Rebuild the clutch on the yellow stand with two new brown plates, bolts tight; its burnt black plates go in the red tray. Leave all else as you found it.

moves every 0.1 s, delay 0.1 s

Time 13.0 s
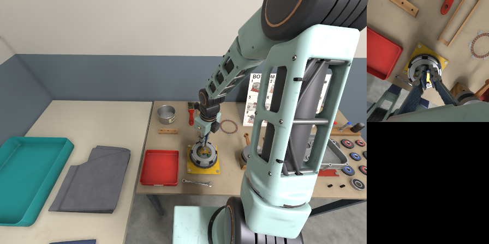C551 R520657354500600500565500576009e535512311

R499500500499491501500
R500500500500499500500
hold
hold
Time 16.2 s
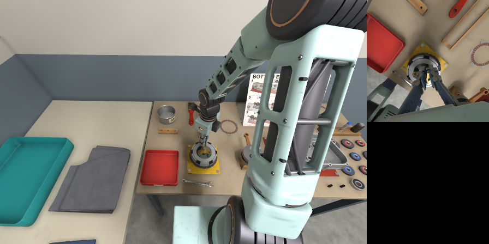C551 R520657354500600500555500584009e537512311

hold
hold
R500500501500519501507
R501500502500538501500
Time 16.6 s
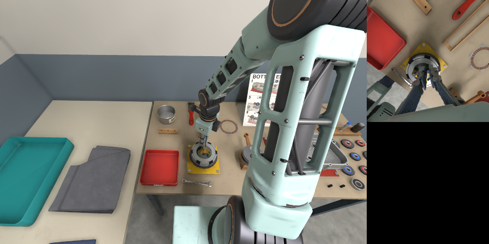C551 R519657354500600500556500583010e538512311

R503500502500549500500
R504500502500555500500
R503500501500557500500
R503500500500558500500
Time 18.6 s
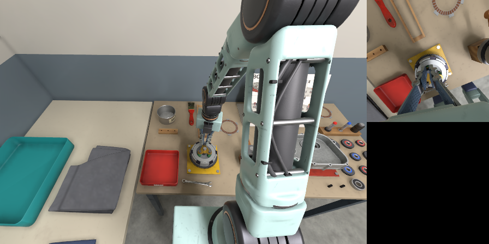C551 R521657354500600499599500488009e528512310

R497500499500445501500
R497500498500445501500
R498500498500450500500
R498500498500458500500
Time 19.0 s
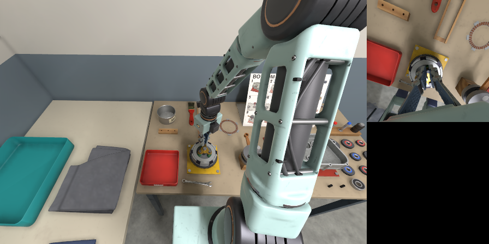C551 R520657354500600500570500571009e536512311

R499501499500475500500
R500501500500491500500
R500501500
hold
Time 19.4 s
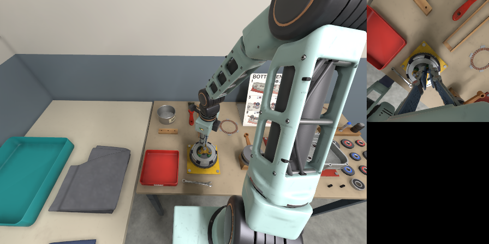C551 R520657354500600500552500586009e538512311

R500501500500504501507
R501501501500520501500
R502500502500537500500
R502499502500549500500
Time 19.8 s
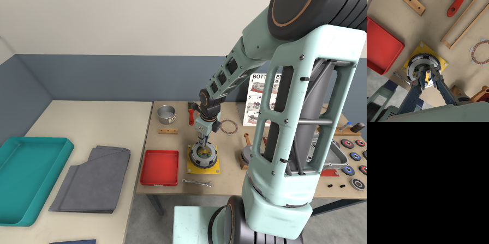C551 R520657354499600500568501574016e538512311

R502500502500555500500
R503500501500558500500
R503500501500559500500
R504500499500559500500
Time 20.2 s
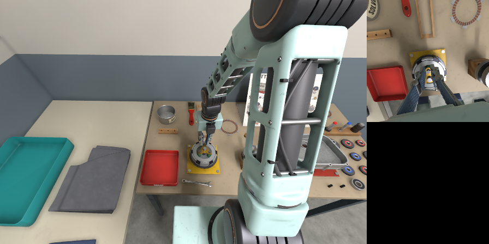C551 R521657354499600500599501489016e529512310

R504500499500558500500
R503499498500557500500
R502499497500554500500
R501500498500534500500
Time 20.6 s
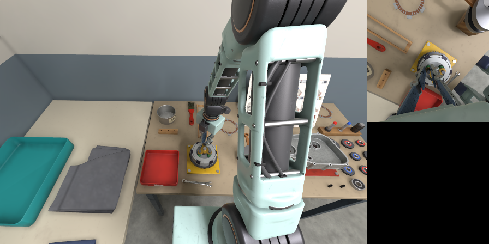C551 R522657354499600500564500423016e524511309

hold
hold
R500500500500500500500
hold
R500500500500499500492
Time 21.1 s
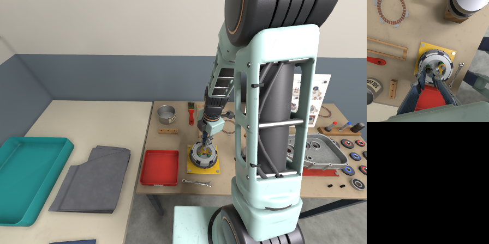C551 R523657354499600500547500412016e521511309

R500500500500494500500
R500500501500486500500
R499500501500470500497
R498500502500455500500
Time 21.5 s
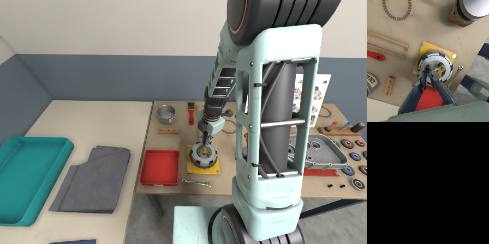C551 R522657354499600500561500421009e522511309

R498500502500448500500
R497500501500446500500
R497500501500445500500
R497500500500444500500
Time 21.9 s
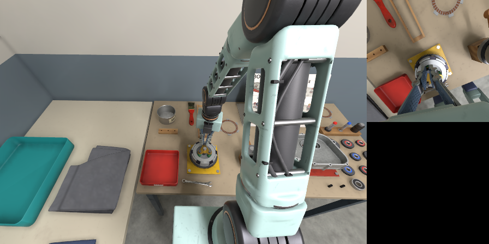C551 R521657354500600500599500487009e528511310

R497500499500445500500
R497500499500445500500
R498500498500450500500
R498500498500457500500
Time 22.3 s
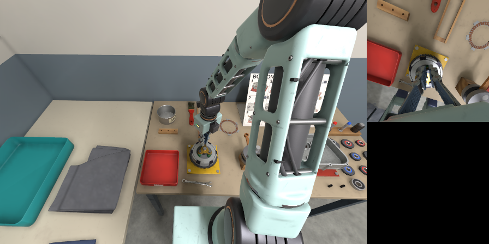C551 R520657354500600500576500565009e534512310

R499500499500474501500
hold
hold
hold
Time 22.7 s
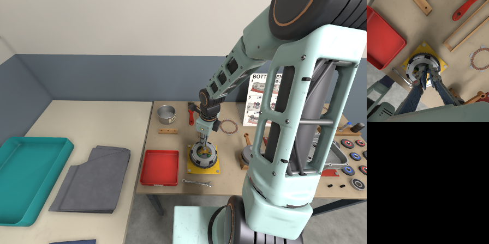C551 R520657354499600500552501585009e538512311

R501500501500519500507
R501500502499538500500
R502500502499550500500
R503500501500556500500
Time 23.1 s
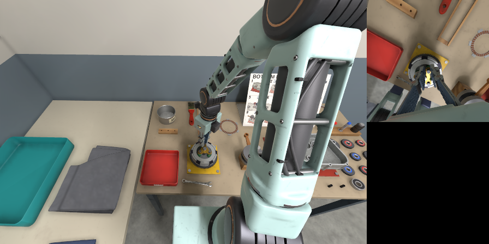C551 R520657354499600499580501561016e536512311

R504500501500558500500
R504500501500558500500
R504500500500558500500
R503500498500558500500e487499498
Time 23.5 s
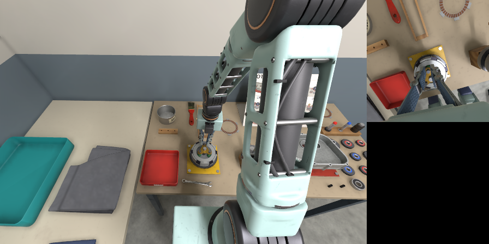C551 R522657354499600500595501468016e527511310

R503500498500558500500
R503500498499554500500
R501500498499534500500
R500500499500513499500
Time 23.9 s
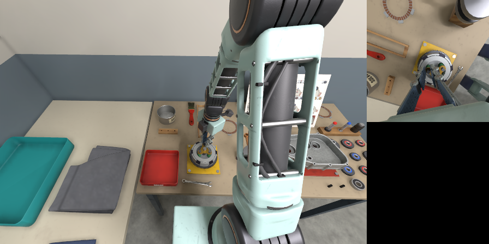C551 R523657354499600499551500414016e523511309

hold
hold
R500500500500493500492
R499500501500485500500
